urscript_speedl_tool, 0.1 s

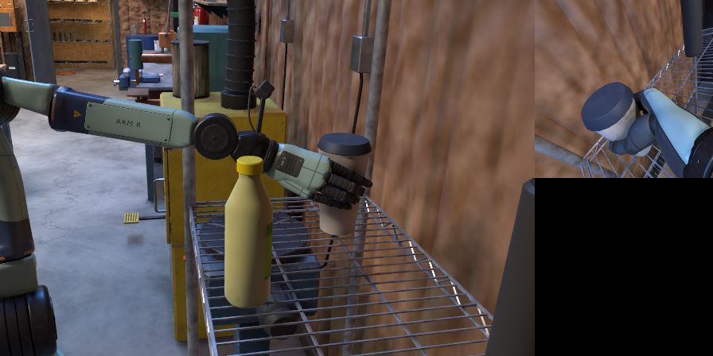R 141 303 844, 68 45 58, 65 0 -76, 78, tips 15 5 125, 21 102 125, 4 93 125, -12 93 122, -28 95 107. Camera 404, 1 34 94, 100 -3 0

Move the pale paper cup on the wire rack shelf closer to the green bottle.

speedl(in_tool([0.088, 0.004, -0.069, 0.00, 0.00, 0.00]), a=5)
rq_move(87)
set_thumb([0.000, 0.000, 0.000])
set_index([0.000, 0.000, 0.000])
set_middle([0.000, 0.000, 0.000])
set_ring([0.000, 0.000, 0.000])
set_little([0.000, 0.000, 0.000])
